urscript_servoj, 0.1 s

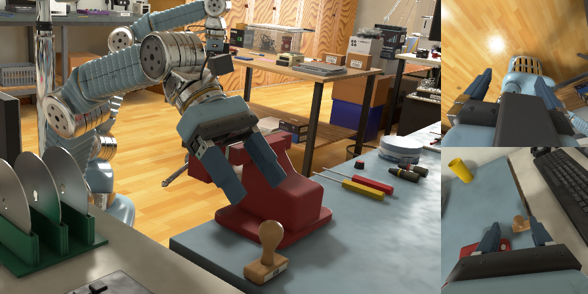R joints 48 12 10 43 -19 58 -173, 440 -737 112, 53 -59 -61, -79 -61 -10, 62. L joints -22 11 2 65 -20 111 18, 425 202 71, 0 0 -100, 0 -100 0, 94. Torso joints 233. Camera 341 -1310 350, 8 95 -31, 99 -6 8
servoj([0.8362, 0.2135, 0.1667, 0.7522, -0.3282, 1.0133, -3.0151]) # right
rq_move(87) # right
servoj([-0.3851, 0.1846, 0.0434, 1.1403, -0.3502, 1.9456, 0.3203]) # left
rq_move(0) # left
set_torso([0.233])

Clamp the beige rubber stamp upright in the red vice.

servoj([0.8400, 0.2289, 0.1659, 0.7441, -0.3255, 1.0046, -3.0184]) # right
servoj([-0.3853, 0.1854, 0.0435, 1.1393, -0.3504, 1.9461, 0.3204]) # left
